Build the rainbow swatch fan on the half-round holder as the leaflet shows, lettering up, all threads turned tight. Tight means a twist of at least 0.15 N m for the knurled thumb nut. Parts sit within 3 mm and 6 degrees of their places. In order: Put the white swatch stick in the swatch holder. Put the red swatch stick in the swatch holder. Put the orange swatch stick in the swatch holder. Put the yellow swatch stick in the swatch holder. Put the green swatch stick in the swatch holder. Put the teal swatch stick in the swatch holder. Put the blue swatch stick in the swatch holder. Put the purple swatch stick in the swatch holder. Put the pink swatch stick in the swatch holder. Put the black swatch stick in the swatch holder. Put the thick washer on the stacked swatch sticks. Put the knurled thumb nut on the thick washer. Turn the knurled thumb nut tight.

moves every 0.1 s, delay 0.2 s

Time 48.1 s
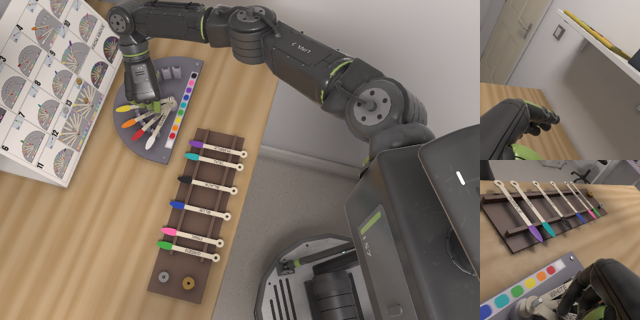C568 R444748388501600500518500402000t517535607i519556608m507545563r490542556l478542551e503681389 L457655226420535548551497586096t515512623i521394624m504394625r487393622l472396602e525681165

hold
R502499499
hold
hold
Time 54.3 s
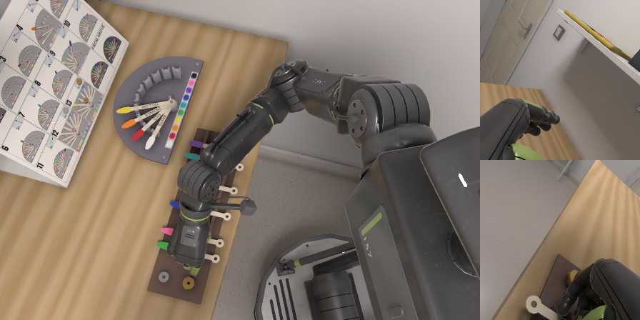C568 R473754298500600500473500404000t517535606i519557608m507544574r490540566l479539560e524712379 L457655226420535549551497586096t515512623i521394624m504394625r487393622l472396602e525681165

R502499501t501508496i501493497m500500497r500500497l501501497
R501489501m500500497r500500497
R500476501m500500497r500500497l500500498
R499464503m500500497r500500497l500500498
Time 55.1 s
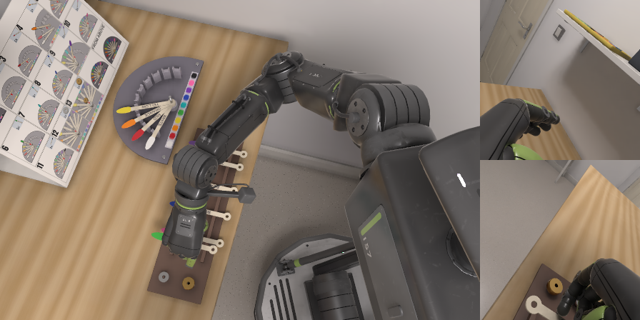C568 R472739301500600500474500404000t517535606i519556607m507544567r490540559l479540554e521708382 L457655226420535549551497586096t515512623i521394624m504394625r487393622l472396602e525681165

R480496562500498500500
R480499563500497500500m500501498r500501499
R480500563500497500500
R480500562501497499500l500501499
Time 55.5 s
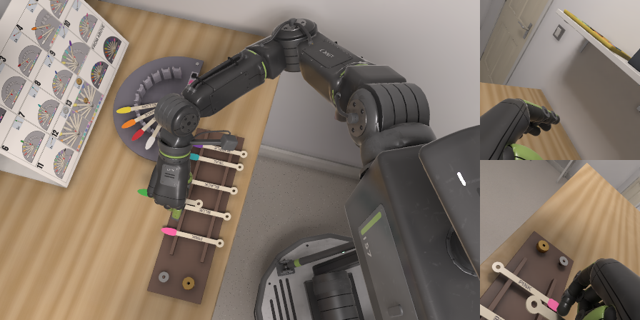C568 R463735326500600500477500403000t517535606i519556607m507544564r490541557l478541552e525697394 L457655226420535549551497586096t515512623i521394624m504394625r487393622l472396602e525681165

R480499562501497500500r499501499
R480499562
R480499563501498500500
R480499562501497500500
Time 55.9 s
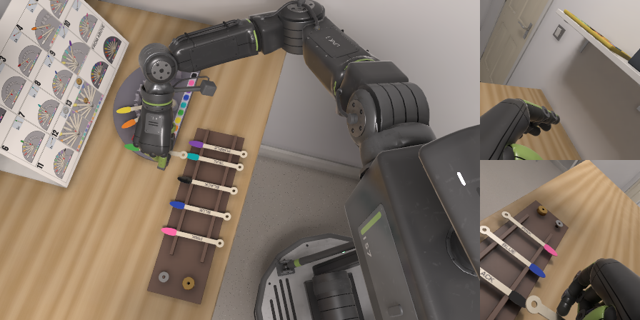C568 R454735353500600499481499402000t517535606i519556607m507545563r490542556l478542551e527689399 L457655226420535549551497586096t515512623i521394624m504394625r487393622l472396602e525681165

R480500560501497500500
R483503553501497500500
R487507542
R493512524
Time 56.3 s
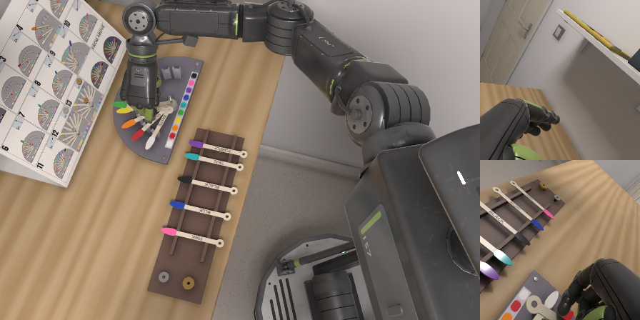C568 R444735380500600499484499401000t517535606i519556607m507545563r490542556l478542551e520687397 L457655226420535548551497586096t515512623i521394624m504394625r487393622l472396602e525681165

R498515508502499500500
R500510501
hold
R501499499
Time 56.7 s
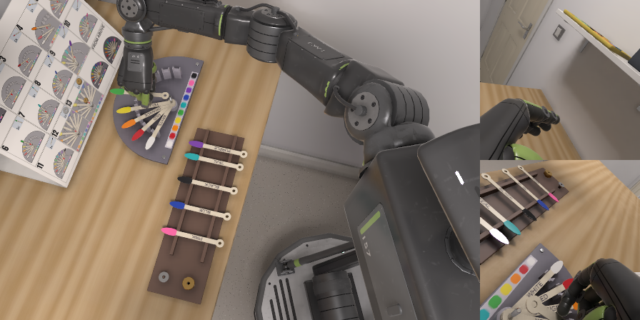C568 R441740390500600499486499401000t517535606i519556607m507545563r490542556l478542551e512687392 L457655226420535548551497586096t515512623i521394624m504394625r487393622l472396602e525681165

hold
R502499499
R505502501
R509504503500499500500
R507504502
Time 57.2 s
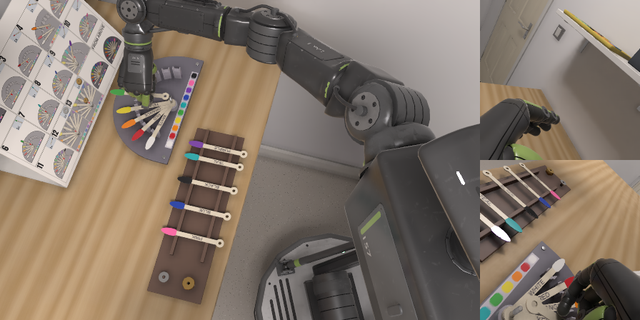C568 R441741390500600500486500401000t517535606i519556607m507545563r490542556l478542551e511687392 L457655226420535548551497586096t515512623i521394624m504394625r487393622l472396602e525681165

R503503501
R501503499
R501503499
hold
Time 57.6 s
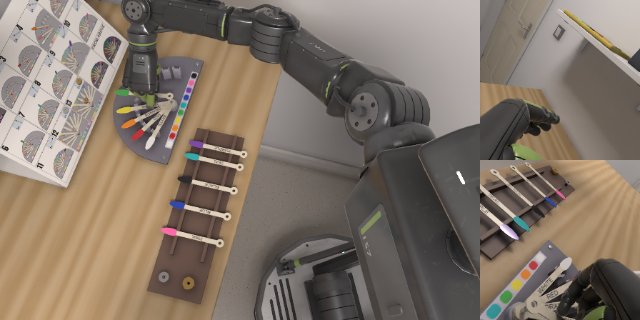C568 R443743391500600500487500401000t517535606i519556607m507545563r490542556l478542551e513688392 L457655226420535548551497586096t515512623i521394624m504394625r487393622l472396602e525681165

hold
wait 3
R502498499
hold
hold
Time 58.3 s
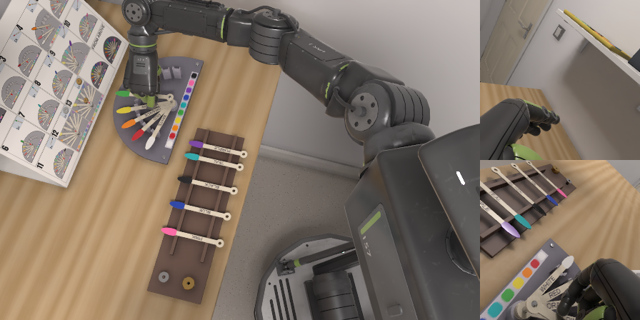C568 R443745391500600500487500401000t517535606i519556607m507545563r490542556l478542551e512688392 L457655226420535548551497586096t515512623i521394624m504394625r487393622l472396602e525681165

hold
R501505499
R501510499
R501511499
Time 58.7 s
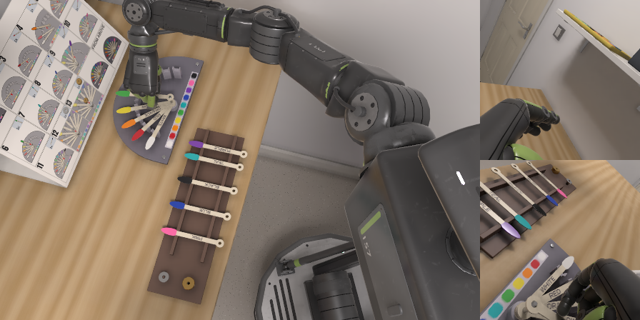C568 R443745391500600500487500401000t517535606i519556607m507545563r490542556l478542551e513688392 L457655226420535548551497586096t515512623i521394624m504394625r487393622l472396602e525681165

R501508499
R502504499
hold
hold
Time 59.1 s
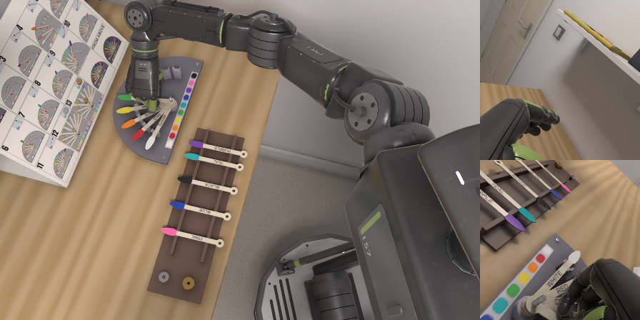C568 R443750391500600500487500401000t517535606i519556607m507545563r490542556l478542551e512690391 L457655226420535548551497586096t515512623i521394624m504394625r487393622l472396602e525681165

hold
R501499499t501504498i501496498
Rt501500500i500499500
Rt500498500i500502500
Rt500496501i500504500
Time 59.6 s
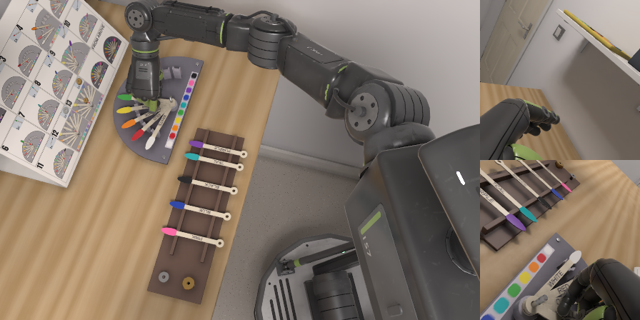C568 R443750391500600500487500401000t517535606i519556607m507545563r490542556l478542551e512690391 L457655226420535548551497586096t515512623i521394624m504394625r487393622l472396602e525681165

Rt499497500
Rt500499500
Ri499501500
hold
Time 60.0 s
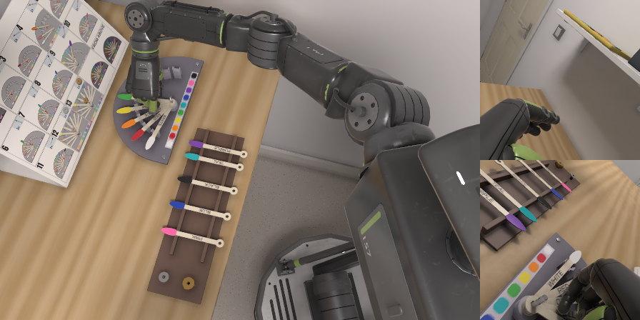C568 R443750391500600500487500401005t518532607i519559607m507545563r490542556l478542551e512690391 L457655226420535548551497586096t515512623i521394624m504394625r487393622l472396602e525681165

R501492499
R501482500
R505471497500501500500i500501500m500499504r500500503l500499503
R512464489m500499506r500499504
R520469481500502500500m499500507r501497504l501498506e531485523
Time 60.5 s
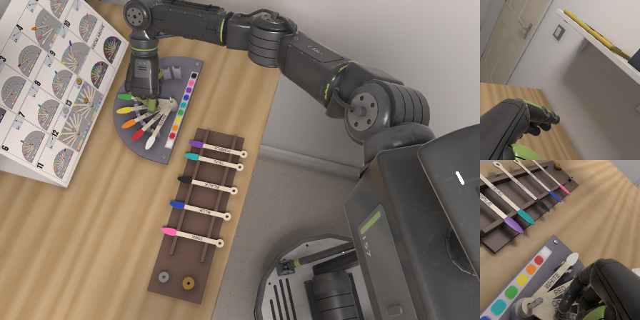C568 R443747391500600500487500401005t518532606i518560607m507545563r490542556l478542551e512689392 L457655226420535549551497586096t515512623i521394624m504394625r487393622l472396602e525681165

R529483473500503500500m499500506r500499505l501499503e538481525
R534493468499503500500m500500505l500500503
R534496467499503500500m500499504r500500504l500500502
R531498469499503500500m500500502r500500502e529481513
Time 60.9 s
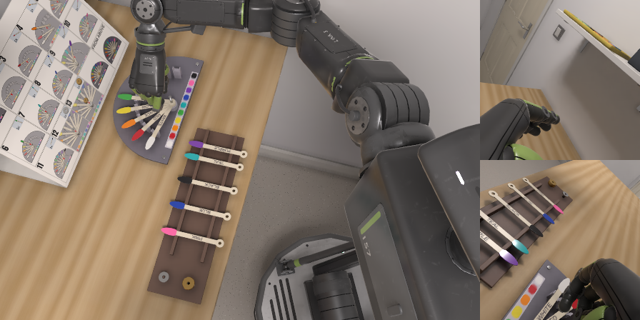C568 R451735384500600501484501401005t518532606i518561607m506544570r490540561l478540556e525683401 L457655226420535549551497586096t515512623i521394624m504394625r487393622l472396602e525681165

R530499470499503500500m500500501r500500502e527501505
R534499467499503500500r500500502l501500501e532516500
R542498461499504500500m500500501e539518498
R543502460500504500500e537517496
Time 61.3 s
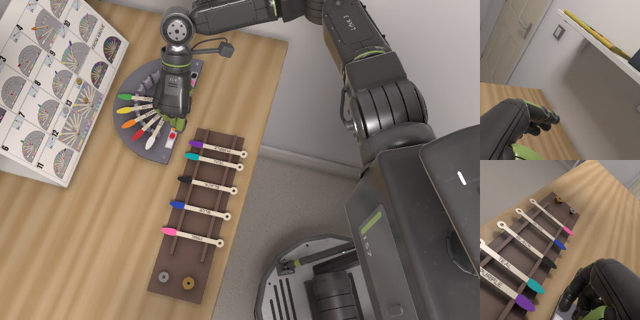C568 R465735370500600500480500402005t518532606i518561607m506543573r490540565l478540558e539677407 L457655226420535549551497586096t515512623i521394624m504394625r487393622l472396602e525681165

R539509463500503500500l500499501
R528519473500502500500
R515527486
R505528495
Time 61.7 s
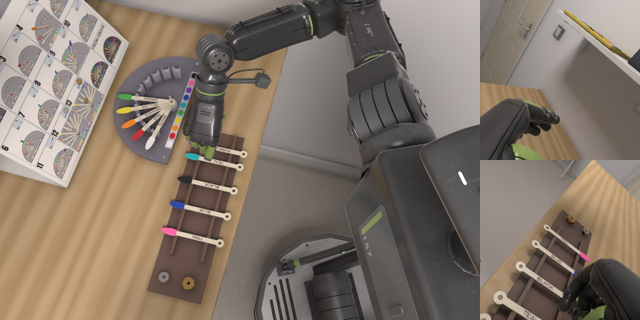C568 R482737354500600500475500403005t518532606i518561607m506543574r490540566l479540559e554684405 L457655226420535549551497586096t515512623i521394624m504394625r487393622l472396602e525681165

R501523499
R501514500
hold
R502500499500501500500
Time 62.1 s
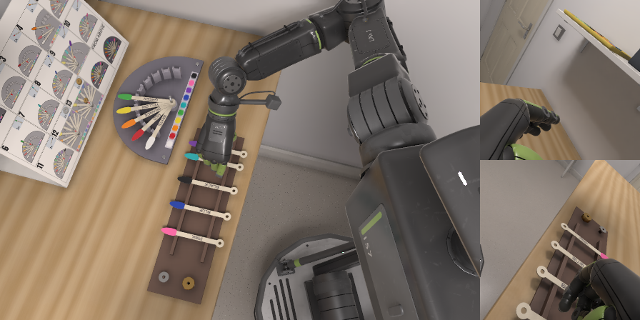C568 R485748351500600500474500403005t518532606i518561607m506543574r490540566l479539560e556688404 L457655226420535548551497586096t515512623i521394624m504394625r487393622l472396602e525681165

hold
hold
R500502500
R501507499
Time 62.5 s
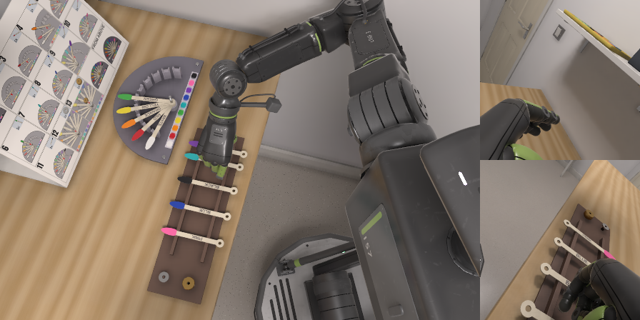C568 R486750351500600500473500404005t518532606i518561607m506543574r490540566l479539560e557689403 L457655226420535549551497586096t515512623i521394624m504394625r487393622l472396602e525681165

R501509499
R501509499t500501500
R501506499t500505500i500496501
hold
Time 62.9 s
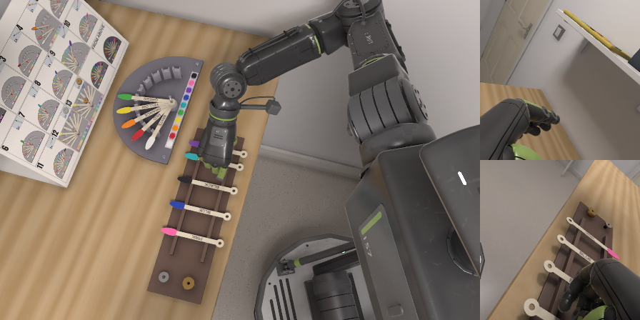C568 R486753350500600500473500404005t518532606i518561607m506543574r490540566l479539560e557690403 L457655226420535549551497586096t515512623i521394624m504394625r487393622l472396602e525681165

Ri500496501
Ri501496500
Rt500498499i500499499
Rt500501498i500496498m500500498r500500498l500500499
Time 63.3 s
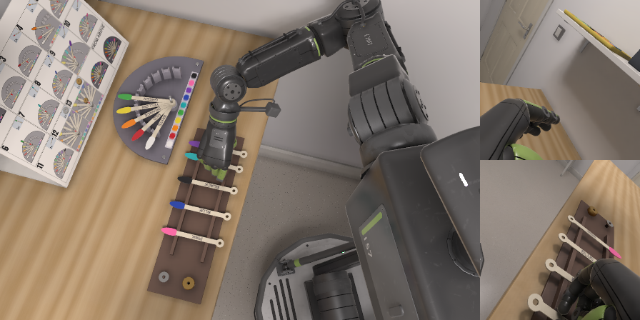C568 R485754350500600500473500404000t518537606i518558608m506543574r490540566l479539560e556691402 L457655226420535549551497586096t515512623i521394624m504394625r487393622l472396602e525681165

Rt501505496i501495497m500500497r500500497l501500497
Rt501506497i501495498m500500497
R501494501t501507497i501494498m500500497r500500497l501501497
R501483500m500500497r500500497l501501497
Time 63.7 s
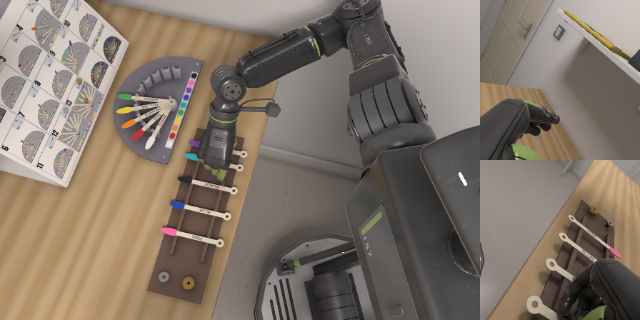C568 R485754350500600500473500404000t518535606i519557607m506543573r490540565l479539558e556691402 L457655226420535549551497586096t515512623i521394624m504394625r487393622l472396602e525681165

R500470500t501508496i501493497m500500497
R499462502m500500497r500500497l500500498
R490463511500502500500
R477470523500503500500m500500497r500501497l500500498
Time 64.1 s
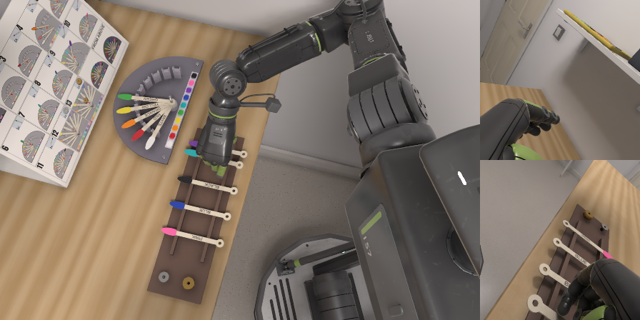C568 R485747351500600500473500404000t518535606i519556608m506543569r490540561l479540555e557688404 L457655226420535549551497586096t515512623i521394624m504394625r487393622l472396602e525681165

R466481533500504500500e477484507
R459492540500505500500m500500497r500501498l500501498e470483506
R458498541500505500500
R461499538500505500500m500501498r499501498
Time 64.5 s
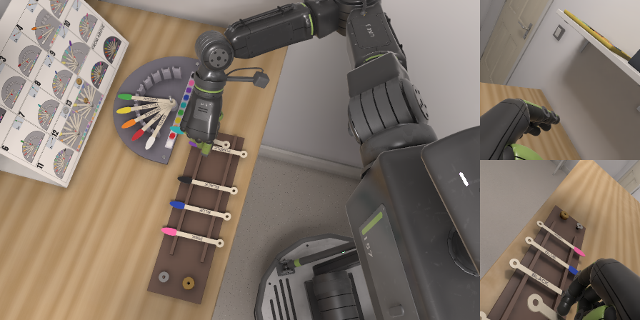C568 R476735359500600500469500405000t518535606i519556608m507543566r490541558l479540553e551683406 L457655226420535549551497586096t515512623i521394624m504394625r487393622l472396602e525681165

R464499536501504500500
R467499533501504501500m500501499r500501499l500501499
R468499532501504501500e472520487
R469501530500504501500r500502499e470526482
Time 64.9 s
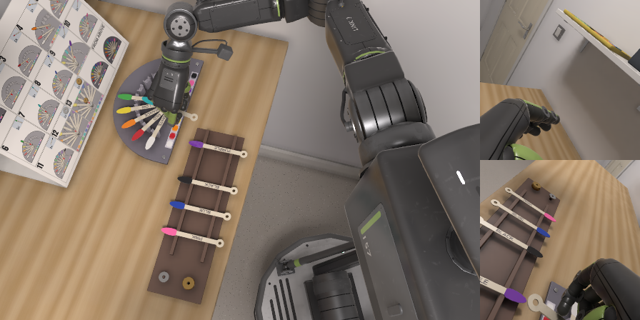C568 R460735375501600499463500407000t518535606i519556608m507544563r490541557l478541551e538677407 L457655226420535548551497586096t515512623i521394624m504394625r487393622l472396602e525681165

R470505528500504501500e466519481
R478510520501503500500
R490514509
R499511501
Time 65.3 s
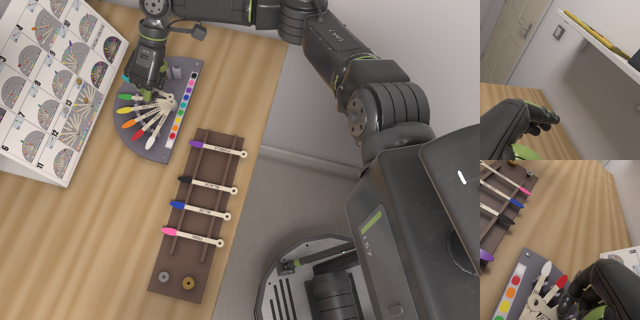C568 R444736391500600499457499410000t518535606i519556608m506545563r490543556l478542551e524685400 L457655226420535548551497586096t515512623i521394624m504394625r487393622l472396602e525681165

R502504499
hold
R501499499
hold
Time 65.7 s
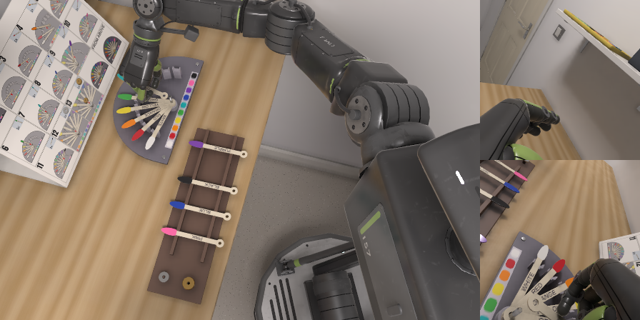C568 R442741393500600500456500410000t518535606i519556608m506545563r490543556l478542551e521687397 L457655226420535548551497586096t515512623i521394624m504394625r487393622l472396602e525681165

hold
R504500500500498500500
R507502501500496500500
R508503502500495501500
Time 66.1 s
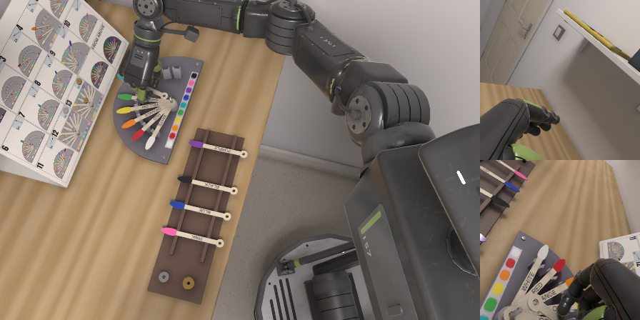C568 R441741393500600500456500410000t518535606i519556608m506545563r490543556l478542551e521687397 L457655226420535548551497586096t515512623i521394624m504394625r487393622l472396602e525681165

R507502501500496500500
R504502500
R502502499
R501503499
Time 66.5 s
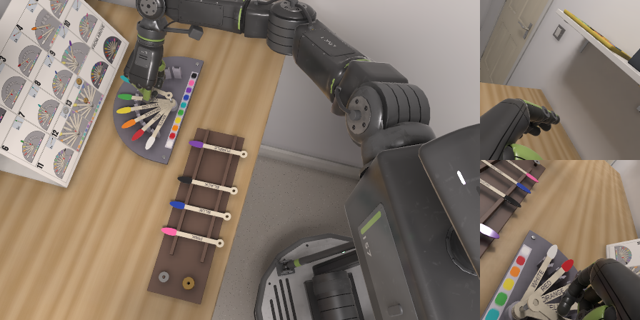C568 R444742394500600500461500408000t518535606i519556608m506545563r490543556l478542551e521688397 L457655226420535548551497586096t515512623i521394624m504394625r487393622l472396602e525681165

R501503499
hold
hold
R502499500
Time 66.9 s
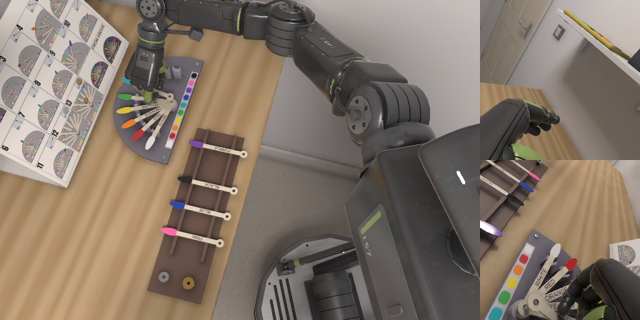C568 R444744394500600500462500408000t518535606i519556608m506545563r490543556l478542551e521688397 L457655226420535549551497586096t515512623i521394624m504394625r487393622l472396602e525681165

hold
R501499499
R501503499
R501508499
R502510499
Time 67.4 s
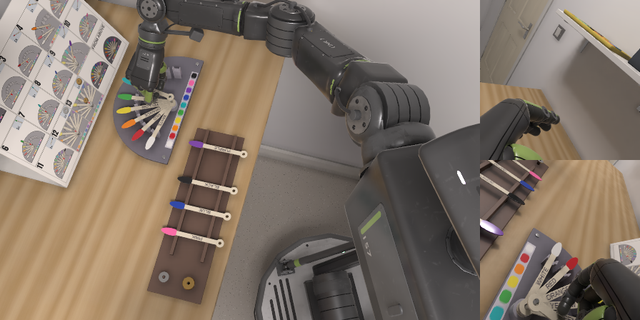C568 R444745394500600500462500408000t518535606i519556608m506545563r490543556l478542551e521688397 L457655226420535548551497586096t515512623i521394624m504394625r487393622l472396602e525681165

R502508499
R501504499
hold
hold
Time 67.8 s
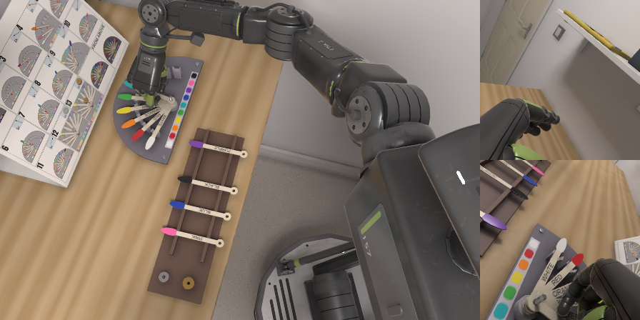C568 R444749394501600500462500408000t518536606i519556608m506545563r490543556l478542551e520690395 L457655226420535548551497586096t515512623i521394624m504394625r487393622l472396602e525681165

Rt500506497i501494497
Rt500502499i500498499
Rt500499500i500501500
Rt500497500i499503500
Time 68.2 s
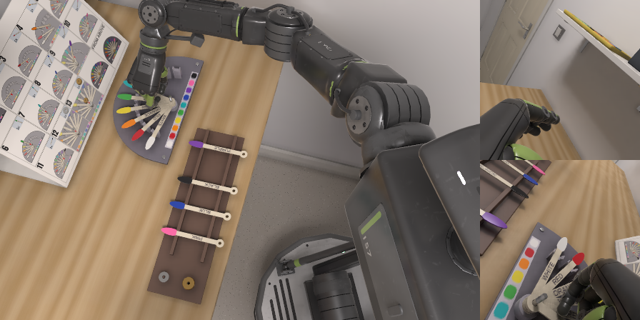C568 R444749394500600500462500408000t518535606i519556608m506545563r490543556l478542551e520690395 L457655226420535548551497586096t515512623i521394624m504394625r487393622l472396602e525681165

Rt500497500
Rt500498500i500503500
hold
hold
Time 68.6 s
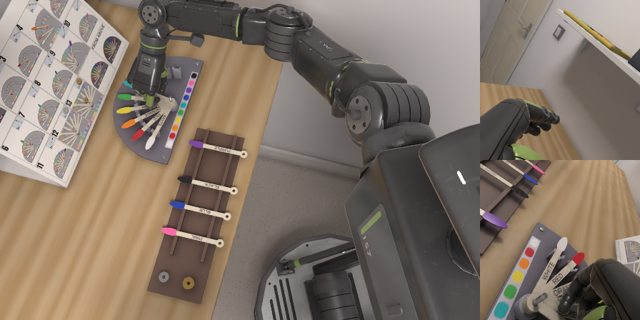C568 R444749394500600500462500408004t518533606i518559607m506545563r490543556l478542551e520690395 L457655226420535549551497586096t515512623i521394624m504394625r487393622l472396602e525681165

R501496499
R501486499
R502474498i499501500m500499504r500499502l500499501
R507467487m500499506r500498506l501498505
R513466473500499501500m500500507r500498504l500498504
